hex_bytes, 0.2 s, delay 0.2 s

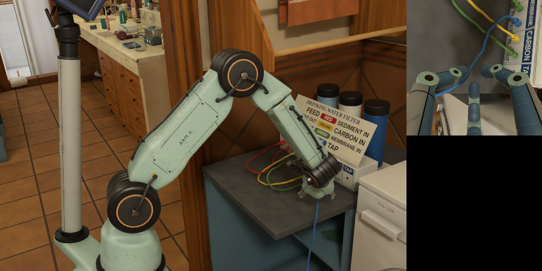R 303 696 1084, 15 70 70, 92 -35 16, 22, tips 0 -19 147, 17 10 147, -16 9 147. Base. Camera 1487, -3 41 91, 100 7 0

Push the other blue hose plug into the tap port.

7DF7D588881A80E7DFD7F800800800800800800800800800800800800
